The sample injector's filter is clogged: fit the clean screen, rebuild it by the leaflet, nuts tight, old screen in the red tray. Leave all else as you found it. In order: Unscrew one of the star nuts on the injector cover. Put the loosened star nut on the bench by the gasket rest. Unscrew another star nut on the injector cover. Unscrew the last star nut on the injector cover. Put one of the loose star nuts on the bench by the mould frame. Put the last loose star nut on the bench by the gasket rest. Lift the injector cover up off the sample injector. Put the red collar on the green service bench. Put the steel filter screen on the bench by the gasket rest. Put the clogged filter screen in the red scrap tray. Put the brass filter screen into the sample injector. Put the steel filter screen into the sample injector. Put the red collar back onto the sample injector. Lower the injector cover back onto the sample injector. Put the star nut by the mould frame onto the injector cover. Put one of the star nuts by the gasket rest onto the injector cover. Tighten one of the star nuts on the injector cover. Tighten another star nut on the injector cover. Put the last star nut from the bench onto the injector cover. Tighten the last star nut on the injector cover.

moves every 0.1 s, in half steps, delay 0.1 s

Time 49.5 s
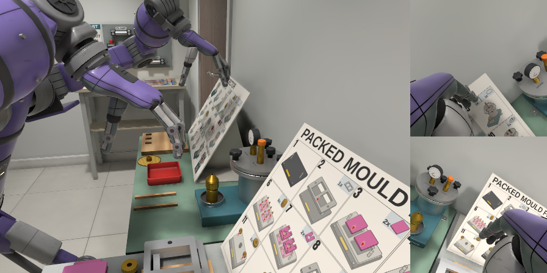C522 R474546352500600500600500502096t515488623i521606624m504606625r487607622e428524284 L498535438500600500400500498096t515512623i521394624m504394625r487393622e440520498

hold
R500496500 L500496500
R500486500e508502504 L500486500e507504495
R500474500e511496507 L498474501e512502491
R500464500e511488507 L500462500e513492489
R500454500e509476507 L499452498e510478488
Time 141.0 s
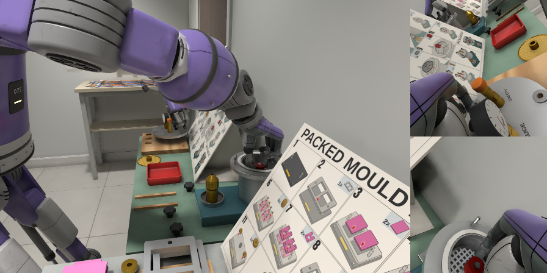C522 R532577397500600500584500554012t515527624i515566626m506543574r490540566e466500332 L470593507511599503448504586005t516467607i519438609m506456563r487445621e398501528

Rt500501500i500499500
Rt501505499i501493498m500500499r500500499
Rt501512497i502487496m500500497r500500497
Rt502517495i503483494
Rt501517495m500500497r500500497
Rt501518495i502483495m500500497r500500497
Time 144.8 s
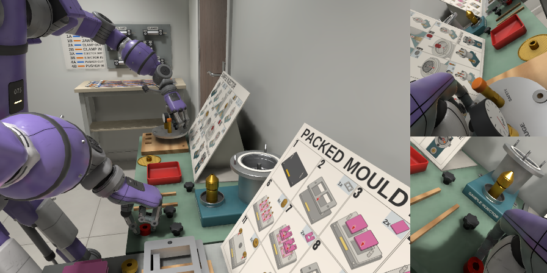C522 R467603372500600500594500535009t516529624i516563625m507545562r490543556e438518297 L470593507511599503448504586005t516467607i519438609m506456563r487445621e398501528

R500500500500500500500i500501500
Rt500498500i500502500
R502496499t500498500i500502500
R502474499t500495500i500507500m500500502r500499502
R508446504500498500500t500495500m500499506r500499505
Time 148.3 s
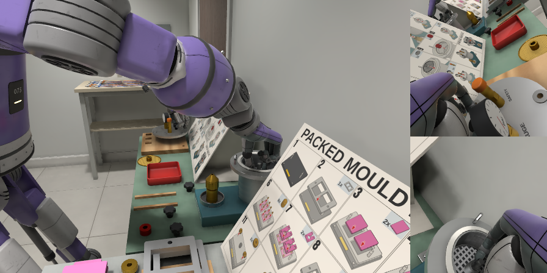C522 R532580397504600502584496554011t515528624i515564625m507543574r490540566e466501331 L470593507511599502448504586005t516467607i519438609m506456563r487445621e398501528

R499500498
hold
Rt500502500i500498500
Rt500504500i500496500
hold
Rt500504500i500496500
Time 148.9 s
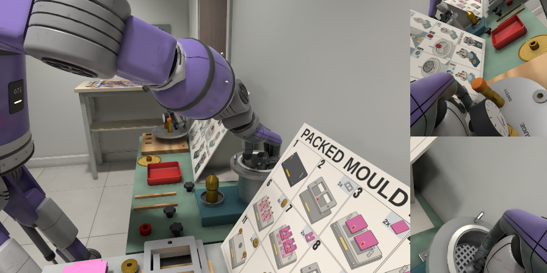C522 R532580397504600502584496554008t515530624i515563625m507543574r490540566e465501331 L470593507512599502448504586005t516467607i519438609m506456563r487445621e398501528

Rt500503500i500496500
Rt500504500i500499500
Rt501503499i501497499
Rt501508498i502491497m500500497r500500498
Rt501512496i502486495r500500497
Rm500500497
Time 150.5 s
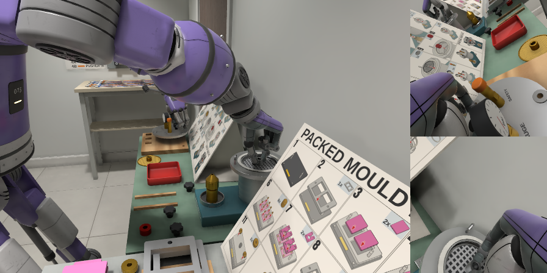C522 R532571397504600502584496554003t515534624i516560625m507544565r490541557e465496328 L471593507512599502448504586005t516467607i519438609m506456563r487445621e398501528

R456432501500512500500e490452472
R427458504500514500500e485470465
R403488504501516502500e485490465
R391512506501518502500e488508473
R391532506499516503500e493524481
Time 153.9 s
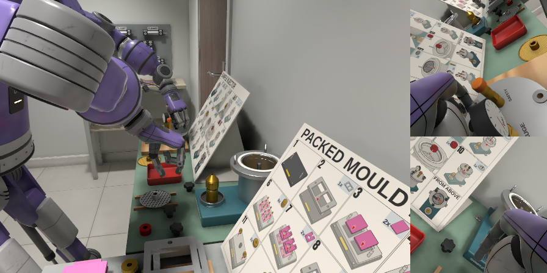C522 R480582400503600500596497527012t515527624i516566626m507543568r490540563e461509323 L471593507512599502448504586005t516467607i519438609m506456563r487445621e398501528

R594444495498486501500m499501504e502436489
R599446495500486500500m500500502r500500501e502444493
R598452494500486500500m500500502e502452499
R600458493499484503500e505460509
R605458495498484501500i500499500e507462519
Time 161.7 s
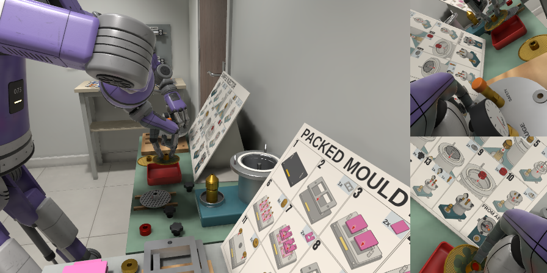C522 R469588433500600498598500520004t515533624i515560626m507545563r490543556e466512361 L470593507511599502448504586005t516467607i519438609m506456563r487445621e398501528

R496516501
Ri501493498m500500501
Rr500500501
hold
R500502500
R503522501
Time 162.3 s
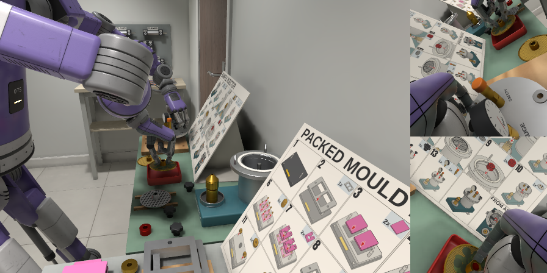C522 R467593433500600498598500518004t515533624i516560626m507545565r490542558e465517363 L471593507512599502448504586005t516467607i519438609m506456563r487445621e398501528

R503542501e487534500
R501544502e483542495
R500532500e485534495
R499516498
hold
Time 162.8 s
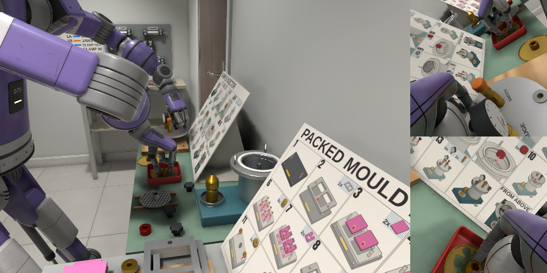C522 R468601434500600498598500518004t515533624i516560626m507545565r490542558e462524362 L471593507512599502448504586005t516467607i519438609m506456563r487445621e398501528

hold
R500500500
Rt501505499i501495499
Rt500502500i500498500
R500500500500502500500t500499500i500501500
Rt500499500i500501500
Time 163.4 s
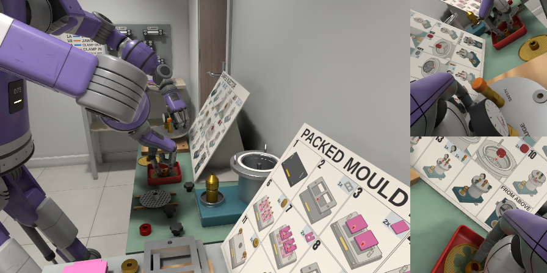C522 R468601434500600498598500518005t515532624i516560626m507545565r490542558e461525362 L470593507512599502448504586005t516467607i519438609m506456563r487445621e398501528

R500500500500500500500t500498500i500502500
Rt500498500i499503500
R500496500t500495499i499507499m500500501r500499501
R497472503t500497500m500500502r500498504
R492450514t500499500i500503499m500497505r500499505
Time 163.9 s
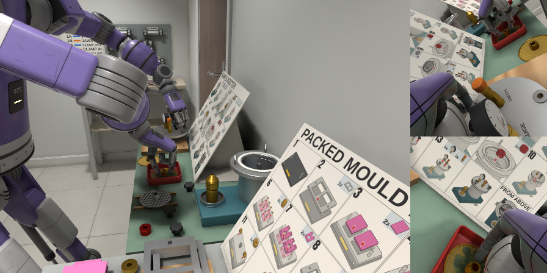C522 R468601434500600498598500518012t515528624i515565626m507545565r490542558e461525362 L471593507511599502448504586005t516467607i519438609m506456563r487445621e398501528

R471452543m500498505r500499506e491512527
R452472573i500499500m500500503e464552554
R440490591m500500502e441574571
R442500590m499500502r500500501e432570574
R448506579r500500501e431560566
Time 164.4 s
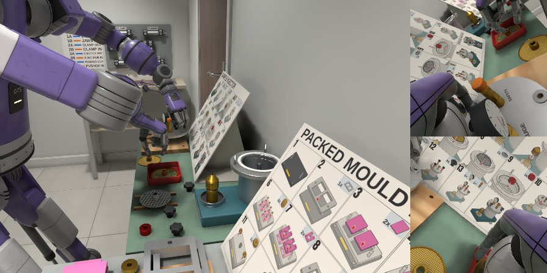C522 R458592449500600498598501518012t515527624i515567625m507543571r490540565e456532372 L471593507512599502448504586005t516467607i519438609m506456563r487445621e398501528

R459508562m500500502e438548553
R475506537e462526529
Rm500501502
hold
hold
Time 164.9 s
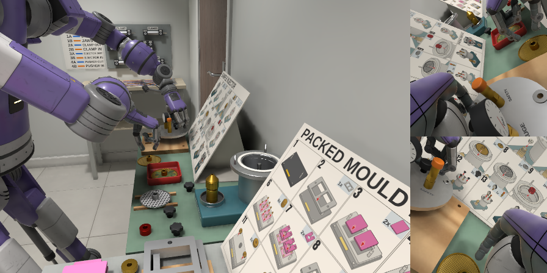C522 R451594461500600498598500518012t515528624i515567625m506543573r490540566e444542383 L471593507512599502448504586005t516467607i519438609m506456563r487445621e398501528

R499506498500486500500t500499500i500501500e501508485
R497510499500472500500e500516470
R499514496500464500500e497522463
R499516498502464499500e497520463
R499518498502466499500i500499500e494520466
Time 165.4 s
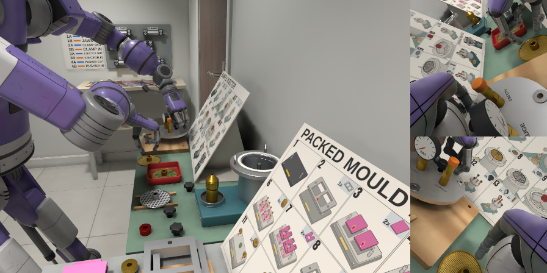C522 R451596460501600498593500537014t515527624i515568625m506543574r490540566e443544379 L471593507512599502448504586005t516467607i519438609m506456563r487445621e398501528

R499520498500470500500e491520469
R500526500500482500500e480524480
R500530500e472528489
R497520499e479520495
R499508498
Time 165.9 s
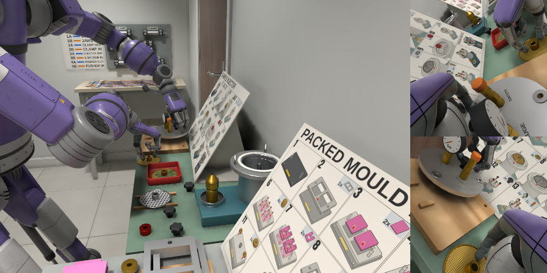C522 R451602460501600498585500552013t515527624i515567625m506543574r490540566e439550373 L470593507511599502448504586005t516467607i519438609m506456563r487445621e398501528

hold
hold
Rt500503500i499498500
Rt500505500i500495500
R500500500
Rt500504500i501494500
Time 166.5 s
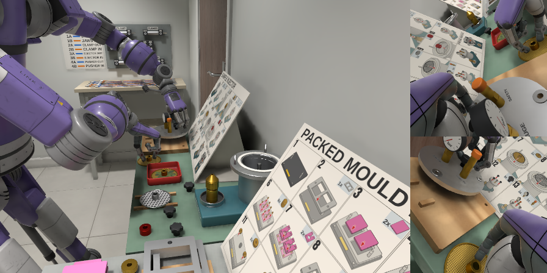C522 R451602460501600498585500552009t515530624i515565626m506543574r490540566e438551372 L470593507512599502448504586005t516467607i519438609m506456563r487445621e398501528

Rt500504500i500495500
Rt500504500i500494500
Rt500502499i500496499
Rt501507498i502491497m500500499r500500498
Rt501513496i502487495m500500497r500500497
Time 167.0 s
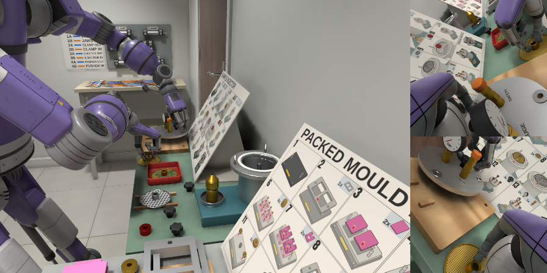C522 R451602460501600498585500552005t515532625i515560626m506543574r490540566e438551372 L470593507512599502448504586005t516467607i519438609m506456563r487445621e398501528

Rt501515495i502487495
Rt502516495i502487495m500500497r500500497
Rm500500497r500500497
R500498500i502486495m500500497e489508498
R500492500m500500497r500500497e486512497
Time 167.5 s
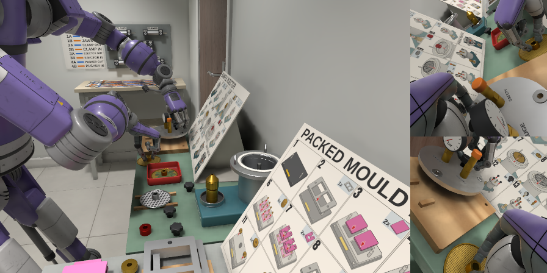C522 R451602460501600498585500552003t515533624i516559625m506544570r490540561e438551372 L471593507512599502448504586005t516467607i519438609m506456563r487445621e398501528

R499482498e490508497
R507464495500502500500m500500497r500501497
R517448487500504500500
R537438473500508500500m500500497r500501498e535478480
R557434458500510500500e546470468
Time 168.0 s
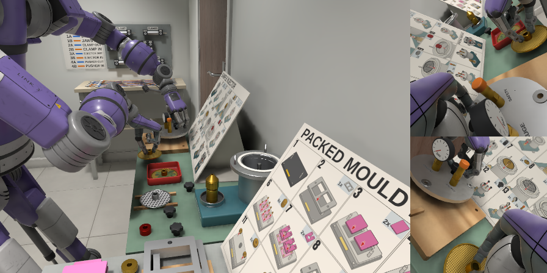C522 R453594458501600498586500550003t515533624i516559625m507544566r490541557e438552371 L471593507512599502448504586005t516467607i519438609m506456563r487445621e398501528

R572434446500510500500e554462456
R575434442500508500500m500501498r500502499e550460452
R577436442500510500500e544462452
R575440442500510500500
R578440439498510501500
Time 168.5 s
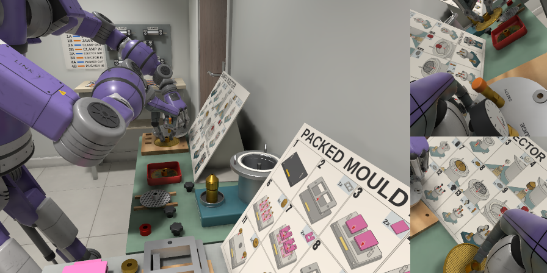C522 R471577444501600499591500542004t515533624i516559625m507545563r490543556e450543360 L471593507512599502448504586005t516467607i519438609m506456563r487445621e398501528

R578444439498508501500
R580444440500508500500
R580448440500508500500
R580452439500508500500e521462458
R583452435500510500500e521460458
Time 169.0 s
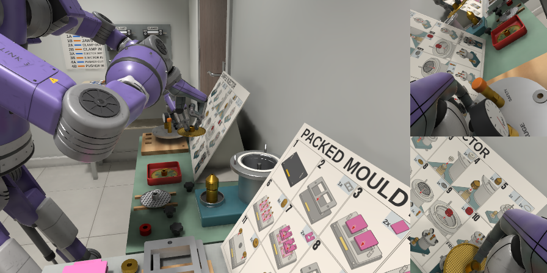C522 R492563428501600498593500536004t515533624i516559625m507545563r490543556e456535349 L471593507512599502448504586005t516467607i519438609m506456563r487445621e398501528

R585454435500510500500e518462461
R585460435500510500500e513466465
R586466434499510498500
R586474434499510498500
R588488433500510500500
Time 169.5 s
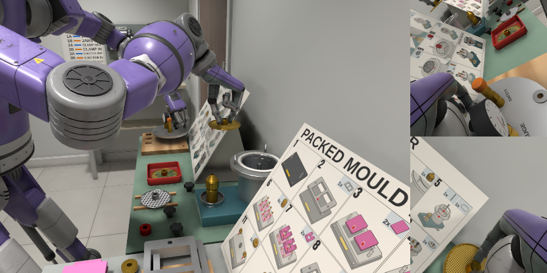C522 R514553411500600498596500527004t515533624i516559625m507545563r490543556e460525339 L471593507512599502448504586005t516467607i519438609m506456563r487445621e398501528

R585506435500512500500
R570536446499512498500
R551562460499510498500
R526572478
R508556493
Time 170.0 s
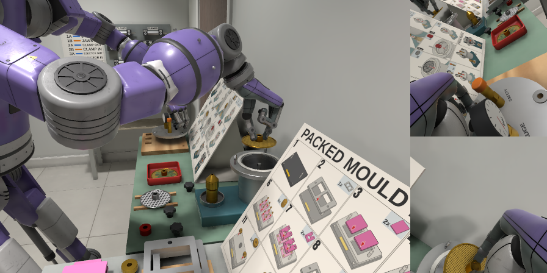C522 R532560397500600498598501518004t515533624i516559625m507545562r490544556e460524336 L470593507511599502448504586005t516467607i519438609m506456563r487445621e398501528

R498534501
hold
hold
R500500500
R500502500
R500510500e501498497
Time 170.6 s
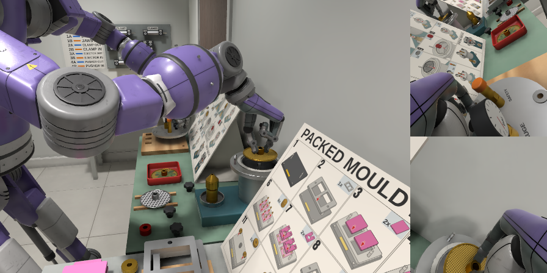C522 R532566397500600498598500518004t515533624i516559625m507545562r490544556e459527336 L471593507512599502448504586005t516467607i519438609m506456563r487445621e398501528

R500518500
R499520498
R499520498
R500516500
R500514500
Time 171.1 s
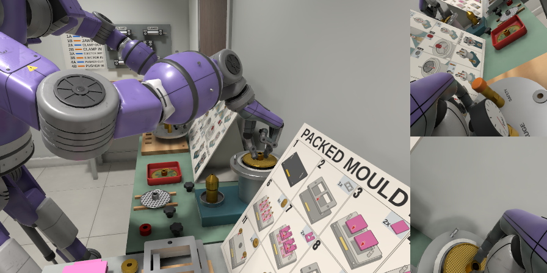C522 R532570397500600498598500518004t515533624i516559625m507545562r490544556e458528336 L471593507512599502448504586005t516467607i519438609m506456563r487445621e398501528

R500512500
R500510500
R498506501
hold
hold
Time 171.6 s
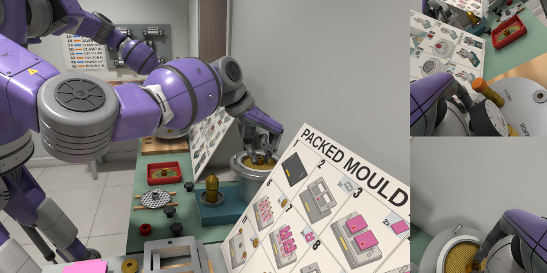C522 R532573397500600498598500518004t515533624i516559625m507545562r490544556e458529337 L471593507512599502448504586005t516467607i519438609m506456563r487445621e398501528

hold
R500516500
R500532500
R499542498i502487496
R500540500
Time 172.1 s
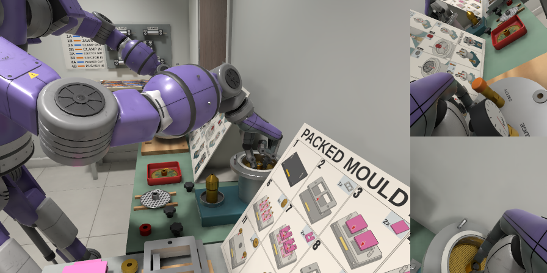C522 R532577397500600498598500518004t515533624i516559625m507545562r490544556e457531337 L470593507511599502448504586005t516467607i519438609m506456563r487445621e398501528

R499538498
R500526500
R499514498
hold
hold
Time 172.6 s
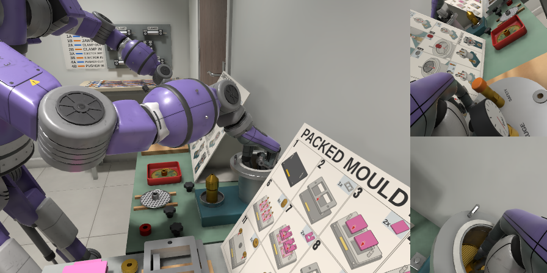C522 R532584397500600498598500518004t515534624i515560626m507545562r490543555e455534339 L470593507512599502448504586005t516467607i519438609m506456563r487445621e398501528

hold
Rt501507498i501493498
R502500499503502501500t501500500i500499500
Rt500499500i500501500
R501500497500500500500t500499500i500502500
Rt500498500i500502500
R501498497t500498500i500503500
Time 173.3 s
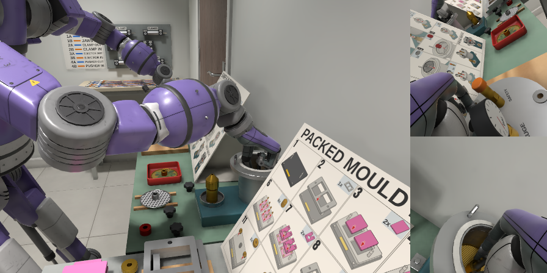C522 R532584397500600498598500518007t515532624i515562626m507545562r490543555e455534339 L470593507512599502448504586005t516467607i519438609m506456563r487445621e398501528

R501480497t500495500i500504500m500499504r500498503
R501456497t500497500r500498507
R500430500m500499508r500498507e515470488
R494418502r500499506e516466486
R474418503r500499504e509474478
